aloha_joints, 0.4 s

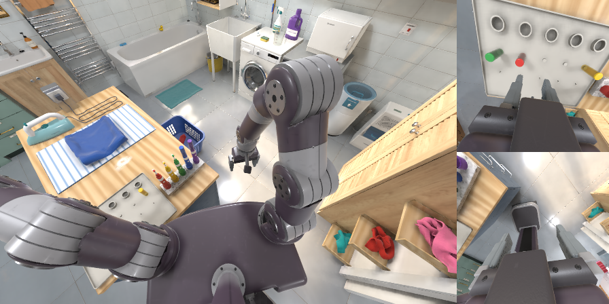R joints -10 15 8 137 0 20 9, 318 -144 271, 0 0 -100, 0 -100 0, 94. L joints 61 32 39 82 1 28 -25, 256 536 153, 0 -2 -100, 59 -81 1, 42. Torso joints 887. Base. Camera 10 -12 890, 53 -11 -84, -21 -98 0
[1.060, 0.567, 0.675, 1.428, 0.010, 0.485, -0.434, 0.44, -0.166, 0.256, 0.147, 2.383, 0.003, 0.357, 0.163, 1.00, 0.887, 0.000, 0.000, 0.000]

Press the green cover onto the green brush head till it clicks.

[1.231, 0.835, 0.577, 1.172, -0.007, 0.563, -0.590, 0.44, -0.165, 0.256, 0.147, 2.383, 0.001, 0.357, 0.164, 1.00, 0.887, 0.000, 0.000, 0.000]
